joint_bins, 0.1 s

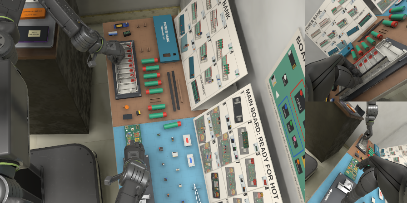R joints 97 52 -118 119 101 -34 -30, 409 -101 935, 0 0 -100, 9 100 0, 81, tips 13 -10 103, 18 89 104, 3 90 105, -11 90 102, -24 88 86. L joints 82 83 -113 133 26 -55 78, 407 309 893, 1 3 -100, -100 -6 -1, 0, tips 13 -32 105, 20 -43 106, 5 -44 105, -8 -35 52, -18 -34 47. Torso joints 749. Base. Camera 417 -417 2140, 7 39 -92, 99 -16 1

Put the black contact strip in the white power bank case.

128 128 128 128 128 128 128 255 128 128 128 128 128 128 128 128 128 128 128 128 128 128 128 128 128 128 128 128 128 128 1 128 128 128 128 128 128 128 128 128 128 128 128 128 128 128 128 128 128 128
